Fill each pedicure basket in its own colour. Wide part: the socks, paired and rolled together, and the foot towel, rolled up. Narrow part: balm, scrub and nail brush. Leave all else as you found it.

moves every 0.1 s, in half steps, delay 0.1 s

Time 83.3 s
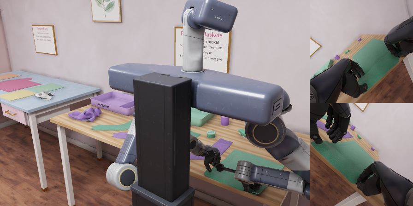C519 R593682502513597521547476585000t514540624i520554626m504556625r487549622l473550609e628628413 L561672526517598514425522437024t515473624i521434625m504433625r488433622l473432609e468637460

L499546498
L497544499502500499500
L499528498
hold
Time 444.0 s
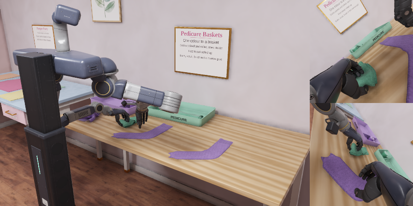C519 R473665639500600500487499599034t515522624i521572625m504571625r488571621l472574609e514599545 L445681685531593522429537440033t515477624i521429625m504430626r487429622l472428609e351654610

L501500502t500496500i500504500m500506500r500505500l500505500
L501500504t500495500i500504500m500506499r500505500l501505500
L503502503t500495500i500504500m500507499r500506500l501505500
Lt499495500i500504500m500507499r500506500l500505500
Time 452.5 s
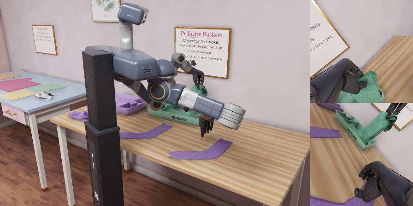C519 R562665605500600501522499598034t515522624i521572625m504571625r488571621l472574609e568599503 L568620679518598491416510446005t515466625i519446626m504446625r487452622l473451609e493633649

hold
hold
hold
hold
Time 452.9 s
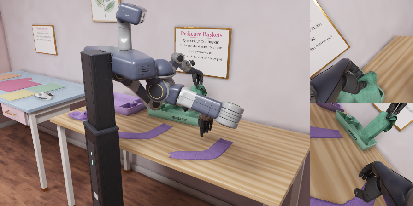C519 R561665606500600501521499598034t515522624i521572625m504571625r488571621l472574609e568599503 L567619679518598491416511446005t515466625i519446626m504446625r487452622l473451609e493633649

hold
hold
hold
hold
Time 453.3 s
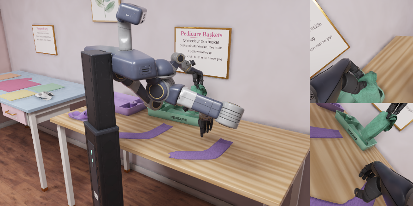C519 R561665606500600501521499598034t515522624i521572625m504571625r488571621l472574609e568599503 L567619679518598491416511446005t515466625i519446626m504446625r487452622l473451609e493633649

L500500513500498500500
L499500530501494497500
L498498547501490496500
L498498559501488496500
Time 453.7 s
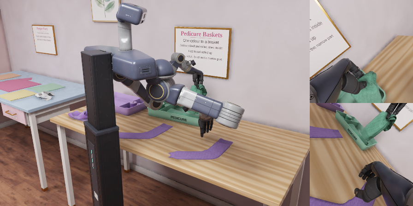C519 R561665606500600501521499598034t515522624i521572625m504571625r488571621l472574609e568599503 L568620682519598492418511444005t515466625i519446626m504446625r487452622l473451609e493633650

L499498563501488496500
L499498563503488495500
L499500563503488495500
L499500563501488496500
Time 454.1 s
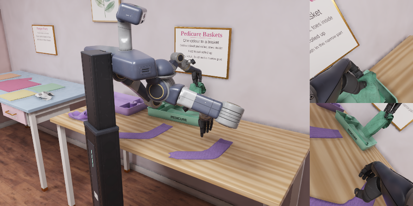C519 R561665606500600501521499598034t515522624i521572625m504571625r488571621l472574609e568599503 L568620696523597494423514437005t515466625i519446626m504446625r487452622l473451609e493631654

L500498565501486497500
L500498565503486497500
L501500563503488495500
L503502562503488495500
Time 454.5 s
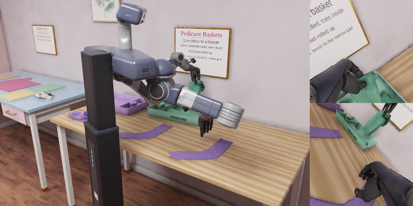C519 R561665606500600501521499598034t515522624i521572625m504571625r488571621l472574609e568599503 L568620708525597497429516431005t514466625i519446626m504446625r487452622l473451609e493628658

L505506561503488495500
L507508561505488494500
L511512560505488496500
L513512559505488496500
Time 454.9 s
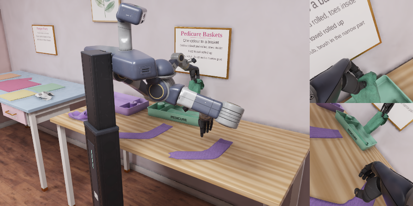C519 R561665606500600501521499598034t515522624i521572625m504571625r488571621l472574609e568599503 L570621724528596501437520425005t514466625i519446626m504446625r487452622l473451609e493625662

L514512550503490497500
L511510541503492497500
L507508529503494497500
L505506522503494497500
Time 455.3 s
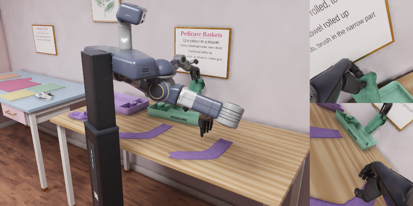C519 R561665606500600501521499598034t515522624i521572625m504571625r488571621l472574609e568599503 L573624736530595506443523421005t514466625i519446626m504446625r487452622l473451609e494621665

L501502510
hold
L497498499
hold
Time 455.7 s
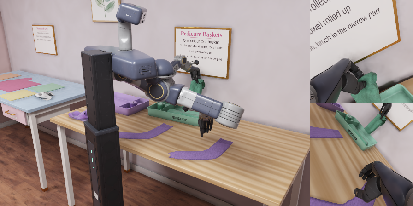C519 R561665606500600501521499598034t515522624i521572625m504571625r488571621l472574609e568599503 L574625739531595508445524420005t514466625i519446626m504446625r487452622l473451609e494620666

hold
hold
hold
hold
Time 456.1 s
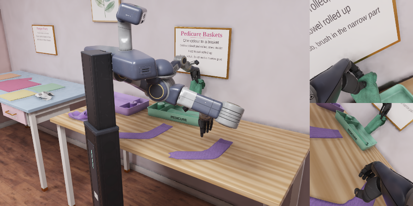C519 R561665606500600501521499598034t515522624i521572625m504571625r488571621l472574609e568599503 L574625739531595508445524420005t514466625i519446626m504446625r487452622l473451609e494620666

hold
hold
hold
hold
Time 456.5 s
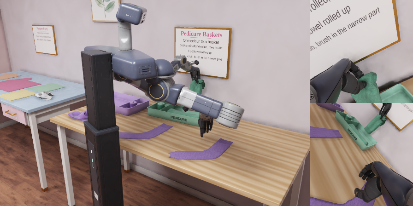C519 R561665606500600501521499598034t515522624i521572625m504571625r488571621l472574609e568599503 L574625739531595508445524420005t514466625i519446626m504446625r487452622l473451609e494620666

hold
hold
hold
L500506500502502499500
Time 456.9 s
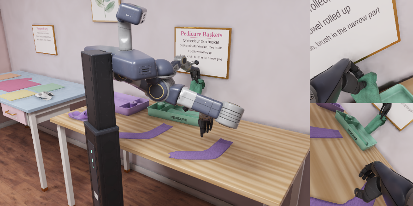C519 R561665606500600501521500598034t515522624i521572625m504571625r488571621l472574609e568599503 L574625739531595508445524420005t514466625i519446626m504446625r487452622l473451609e494620666

L501516502501506497500
L501528504503508497500
L504534505505508496500
L506538505505510496500
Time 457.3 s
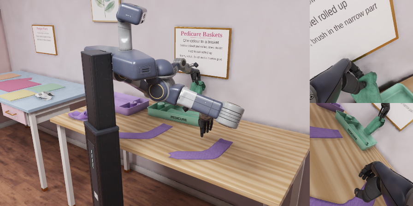C519 R561665606500600501521499598034t515522624i521572625m504571625r488571621l472574609e568599503 L575630740532594508442527423005t514466625i519446626m504446625r487452622l473451609e493622666

L506538505505510494500
L503536503505510494500
L501536502505508496500
L497538497502506499500
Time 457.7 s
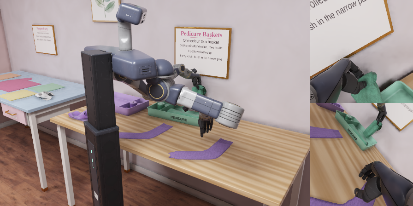C519 R561665606500600501521499598034t515522624i521572625m504571625r488571621l472574609e568599503 L577638741536593509437531429005t514466625i519446626m504446625r487452622l473451609e491625665

L493536490
L487534485497500503500
L485530480497498503500
L483528478497498505500
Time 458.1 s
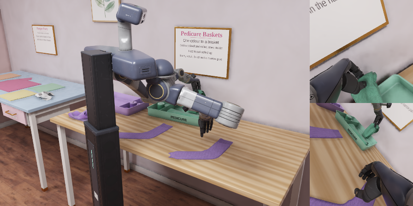C519 R561665606500600501521500598034t515522624i521572625m504571625r488571621l472574609e568599503 L575646739535593507435530430005t514466625i519446626m504446625r487452622l473451609e489628663

L480526477495498506500
L480526477495498506500
L481528479495496506500
L481526479495496506500
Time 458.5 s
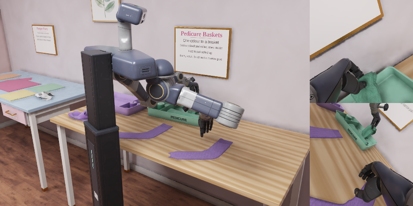C519 R561665606500600501521500598034t515522624i521572625m504571625r488571621l472574609e568599503 L571653734531595506436525428005t514466625i519446626m504446625r487452622l473451609e486633659

L482526476495498506500
L482526476496498508500
L480526477496496508500
L481528481494496508500
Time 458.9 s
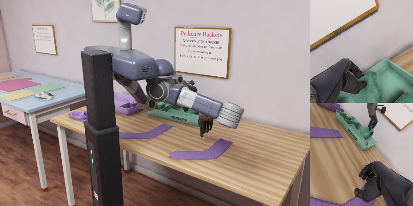C519 R561665606500600501521500598034t515522624i521572625m504571625r488571621l472574609e568599503 L567659729526596503436520425005t514466625i519446626m504446625r487452622l473451609e484637656

L484528482494496508500
L487524485496494508500
L491518490497496509500
L493514492496496508500
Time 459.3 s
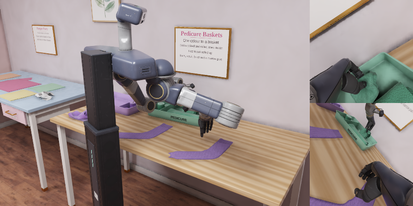C519 R561665606500600501521500598034t515522624i521572625m504571625r488571621l472574609e568599503 L564665725520598501438513422005t514466625i519446626m504446625r487452622l473451609e482639653

L494510494
hold
L497500499501500502500
L498498501
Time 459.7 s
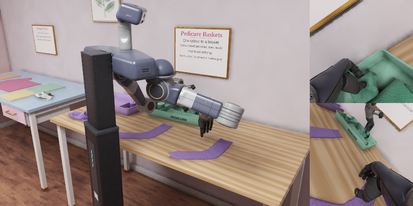C519 R561665606500600501521499598034t515522624i521572625m504571625r488571621l472574609e568599503 L564667724518598500439511421005t514466625i519446626m504446625r487452622l473451609e482639653

hold
hold
hold
L498500501498498501500
L501502502499498503500
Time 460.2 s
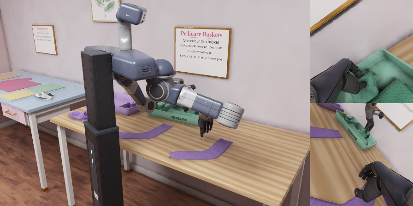C519 R561665606500600501521499598034t515522624i521572625m504571625r488571621l472574609e568599503 L564667725517599500439510421005t514466625i519446626m504446625r487452622l473451609e483639653

L504504505499496504500
L506506506498494507500
L504508507496494508500
L504508507496496508500
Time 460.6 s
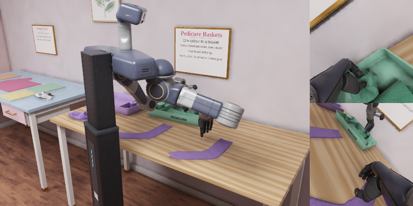C519 R561665606500600501521499598034t515522624i521572625m504571625r488571621l472574609e568599503 L565668726513599498441506419005t514466625i519446626m504446625r487452622l473451609e485637654

L505506509498496507500
L507504510498496507500
L507506510496496508500
L508506512496496508500
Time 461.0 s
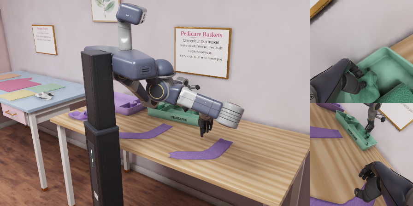C519 R561665606500600501521499598034t515522624i521572625m504571625r488571621l472574609e568599503 L566670728507600496444501417005t514466625i519446626m504446625r487452622l473451609e488633657

L508508512496494508500
L506510511498494507500
L505512509497496505500
L502514508497498505500
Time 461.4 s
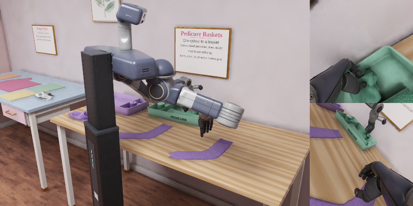C519 R561665606500600501521499598034t515522624i521572625m504571625r488571621l472574609e568599503 L568673730502600494447496415005t514466625i519446626m504446625r487452622l473451609e492627661

L502512506
L501508504498498501500
hold
L498498501500500500500
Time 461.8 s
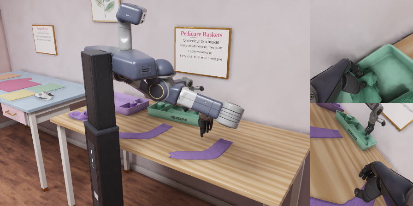C519 R561665606500600501521499598034t515522624i521572625m504571625r488571621l472574609e568599503 L569675732500600492448493415005t514466625i519446626m504446625r487452622l473451609e494623663

hold
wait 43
L497494497
L494488494
L493480492500502500500
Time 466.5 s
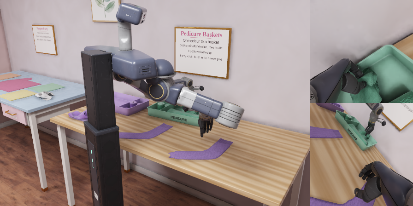C519 R561665606500600501521499598034t515522624i521572625m504571625r488571621l472574609e568599503 L569675732500600492448493415005t514466625i519446626m504446625r487452622l473451609e494623663

L493474492
L493472490499502498500
L490474488
L488476487498502501500
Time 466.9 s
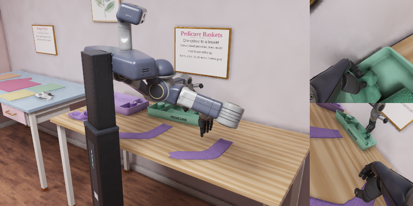C519 R561665606500600501521500598034t515522624i521572625m504571625r488571621l472574609e568599503 L567669730500600492446493416005t514466625i519446626m504446625r487452622l473451609e493625662

L486480483496502501500
L486484481496502499500
L485486480496502499500
L483490478494502502500
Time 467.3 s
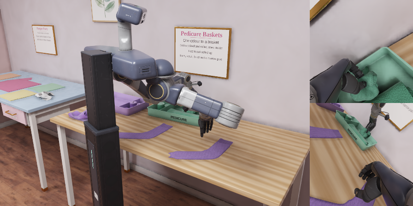C519 R561665606500600501521500598034t515522624i521572625m504571625r488571621l472574609e568599503 L565665726500599490445492417005t514466625i519446626m504446625r487452622l473451609e492628660

L483494478
L484504482495500504500
L487512485495500504500
L491516490496500501500
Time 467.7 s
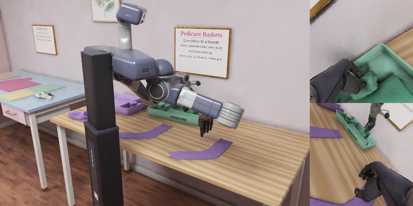C519 R561665606500600501521499598034t515522624i521572625m504571625r488571621l472574609e568599503 L562666722498599486445488417005t514466625i519446626m504446625r487452622l473451609e490631658

L496516495498500501500
L498514501
L498510501
hold
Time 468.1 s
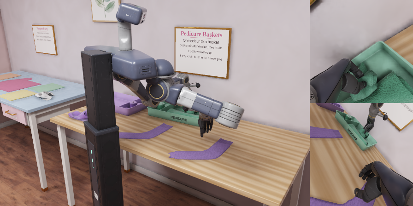C519 R561665606500600501521499598034t515522624i521572625m504571625r488571621l472574609e568599503 L561669721498599485445486418005t514466625i519446626m504446625r487452622l473451609e490632657

hold
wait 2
L501500504
L505500509
L509502516501498502500
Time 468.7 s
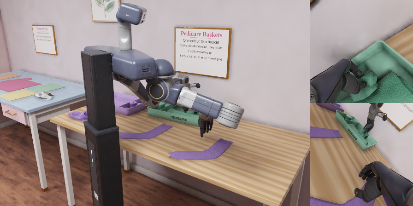C519 R561665606500600501521499598034t515522624i521572625m504571625r488571621l472574609e568599503 L561670722498599485445486418005t514466625i519446626m504446625r487452622l473451609e490631658

L512504517501496502500
L512506519501496502500
L512508519
L512510517501498502500
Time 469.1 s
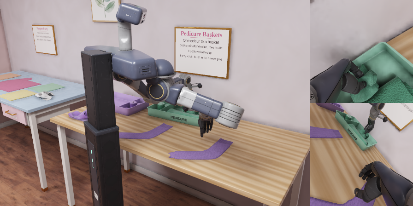C519 R561665606500600501521499598034t515522624i521572625m504571625r488571621l472574609e568599503 L564671725497599485447485417005t514466625i519446626m504446625r487452622l473451609e492627661

L509510516499498503500
L506512513
L505512509
L504510505
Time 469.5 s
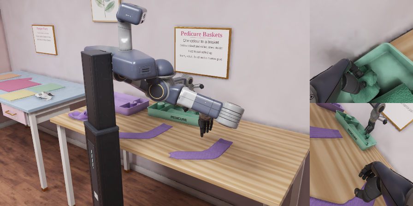C519 R561665606500600501521499598034t515522624i521572625m504571625r488571621l472574609e568599503 L567674729495599484448484416005t514466625i519446626m504446625r487452622l473451609e495621664

L501506502
L498502501
hold
hold
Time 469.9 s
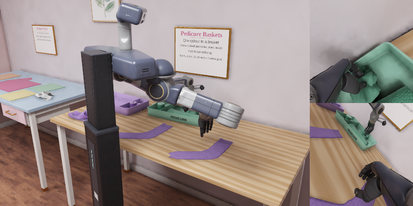C519 R561665606500600501521499598034t515522624i521572625m504571625r488571621l472574609e568599503 L567675730495599484448484416005t514466625i519446626m504446625r487452622l473451609e496619665

hold
hold
hold
L497498497
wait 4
L498498501504500499500t503476491i501514495m500505498r500499500l499498500
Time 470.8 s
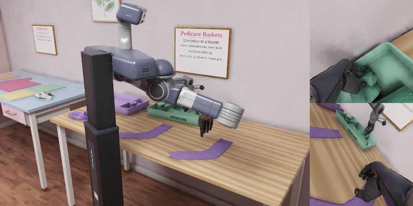C519 R561665606500600501521499598034t515522624i521572625m504571625r488571621l472574609e568599503 L567675730495599484448484416005t514466625i519446626m504446625r487452622l473451609e496619665

L501498502506500498500t502488496i502504498m500498500r500493500l499494500
L501498502506500498500t501501499i501493499m500491500r500483501l499485501
L501498502506500498500t500506500i500488500m500490500r500488500l500483501
L501500502505500496500t500508500i499488499m500491500r501491499l500488500
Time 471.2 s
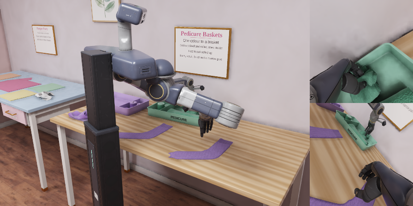C519 R561665606500600501521499598034t515522624i521572625m504571625r488571621l472574609e568599503 L568675731496599488448488416010t515466624i521442626m504440625r487441623l472442610e495620664

L498498501505500496500t500507500i500491499m500496500r500496499l501494499
L498498501t500505499i500498499
Lt500501500i500501500m500501500
Lt500499500
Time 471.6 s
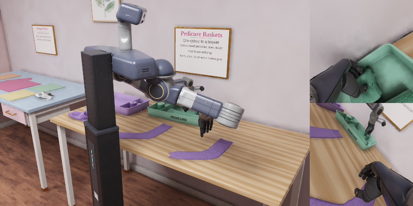C519 R561665606500600501521499598034t515522624i521572625m504571625r488571621l472574609e568599503 L568675731498600491447491415025t515474624i521433625m504434625r487435622l472433609e495622664

Lt501494500i500500499r500503500l500503500
Lt501488498i500503499m500502499r500504500l500504500
Lt501485496i500505498m500504498
Lt501490497i500504499m500503499
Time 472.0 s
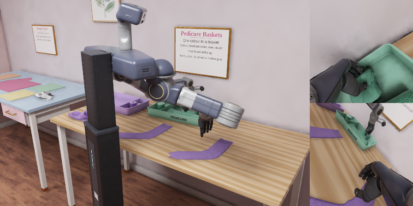C519 R561665606500600501521499598034t515522624i521572625m504571625r488571621l472574609e568599503 L568675731498600491448491415016t515466623i521435624m504436625r487437622l472436609e495622664

Lt500497499i500501500r500502500l500501500
Lt500502501i500499501m500500501
L497496499t500503501i500499501r500501500
L498488501502498499500t500506501i500498500m500498500r500497500l500498500
L498478501t499510501i500496500m500495500r500493500l500494500
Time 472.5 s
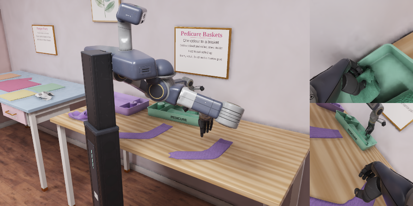C519 R561665606500600501521499598034t515522624i521572625m504571625r488571621l472574609e568599503 L568675732498600491448491415012t516463623i521436625m504437625r487439622l472437609e495622664

L501468502503500497500t499511502i500495501m500494501r500491500l500492500
L501460502505502496500i500496501m500495501l500493500
L498456501505502496500
L497458497507502496500
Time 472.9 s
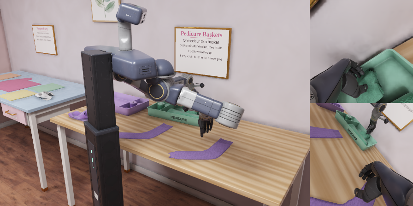C519 R561665606500600501521500598034t515522624i521572625m504571625r488571621l472574609e568599503 L569668732500600494447495415028t515474625i521431625m504431626r487431622l472429609e495622663

L494460494508504493500
L489462487507504496500
L486464481505506496500
L482468476503506497500
